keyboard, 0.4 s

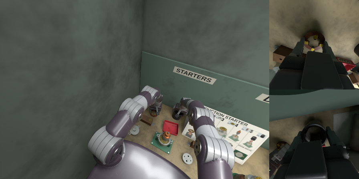R 386 861 480, 10 98 19, 87 0 -49, 81. L 180 907 508, 0 100 0, 98 0 -20, 64. Base. Camera 929, 0 76 66, 100 0 0

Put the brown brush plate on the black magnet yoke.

R> a4 r30 s6 q2 x10 L> x10
